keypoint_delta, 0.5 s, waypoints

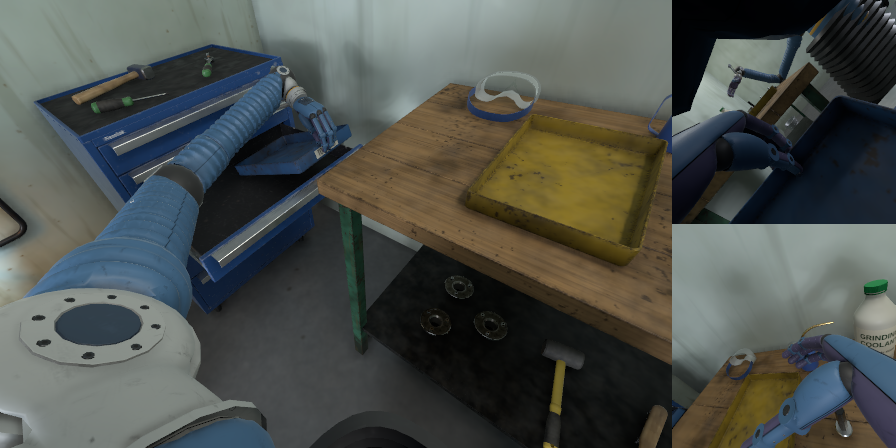R 542 162 382, -64 45 62, 72 9 69, 116, tips 15 -27 139, 23 111 142, 6 111 142, -11 111 137. L -81 468 823, 32 90 -30, -57 43 70, 1, tips 15 -36 145, 22 -53 143, 6 -51 142, -10 -48 138. Head 41 37. Camera 1285, -7 69 72, 100 9 0

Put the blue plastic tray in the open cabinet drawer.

R500500500500500500500500500 L466550529491503506487509512t500476495i497520491m500505498r500503498
